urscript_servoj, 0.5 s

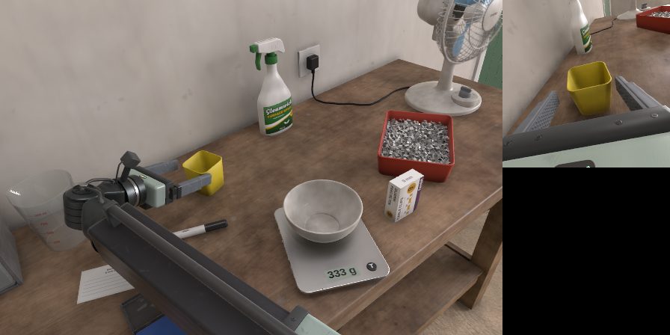R joints 30 312 -70 -87 -91, 665 -629 952, -42 -84 -34, -90 44 1, 98. Torso joints 539. Camera 340 -5 1462, 21 -77 -60, -98 -19 -11
servoj([0.5202, 0.312, -1.2227, -1.5156, -1.5962])
rq_move(27)
set_torso([0.539])

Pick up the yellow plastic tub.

servoj([0.5655, 0.307, -1.2209, -1.4462, -1.6224])
rq_move(46)
